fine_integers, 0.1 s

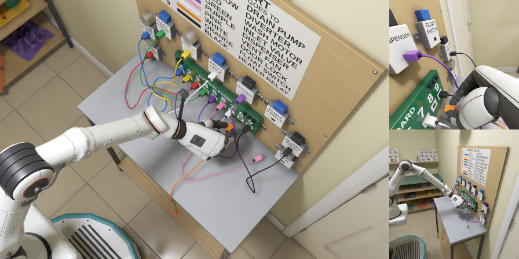R 802 -169 122, 70 0 -71, -1 -100 -1, 2, tips 21 51 177, 23 85 179, 9 64 89, -15 61 79, -31 60 72. Base. Camera 362 -459 1368, 27 27 -92, 69 -72 -1
80172,-16911,12191,-28997,210,-11943,244,2054,5054,17706,2251,8454,17903,947,6404,8855,-1473,6105,7937,-3123,5960,7200,0,0,0

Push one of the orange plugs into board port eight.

76497,-15603,13271,-28987,-132,-11975,0,2216,6248,17385,2412,7261,17564,940,6405,8844,-1509,6155,7903,-3035,5920,7233,3,5,1
